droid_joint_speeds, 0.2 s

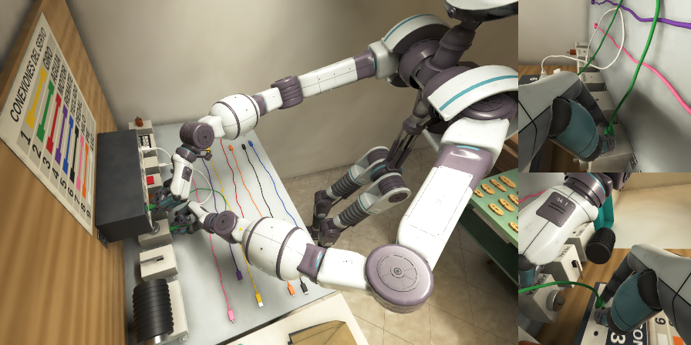R joints 72 -1 -64 55 79 -35 -93, 866 304 201, 73 29 -62, -34 94 4, 1, tips 22 42 153, 24 72 155, 9 56 79. L joints 69 52 -89 83 2 -8 12, 824 302 51, 76 22 -62, -31 95 -4, 1, tips 23 -42 153, 24 -72 155, 9 -56 79. Torso joints 554. Base. Camera 647 699 869, -12 -64 -76, -99 2 14

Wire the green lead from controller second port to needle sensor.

[-0.02, 0.09, -0.04, 0.20, -0.11, 0.01, 0.19, 0.99, 0.000, -0.058, 0.015, -0.008, 0.055, 0.015, 0.000, 0.000, 0.000, -0.03, 0.05, 0.03, 0.11, -0.02, -0.06, -0.01, 0.99, -0.002, 0.063, 0.018, -0.010, -0.065, 0.020, 0.000, 0.000, 0.000, 0.000, 0.002, 0.001, 0.00]
